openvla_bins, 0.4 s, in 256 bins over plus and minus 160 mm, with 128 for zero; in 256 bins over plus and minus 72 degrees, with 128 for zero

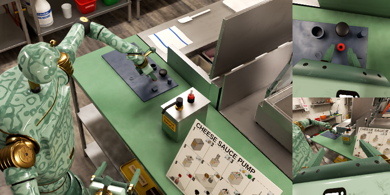R -85 237 1301, 32 -53 78, 95 14 -29, 110. L 34 -116 2070, 44 45 78, 43 65 -62, 41. Base. Camera 1450, -1 -70 -72

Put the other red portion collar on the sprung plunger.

128 128 128 128 128 128 255 134 134 138 128 128 128 95 128 128 128
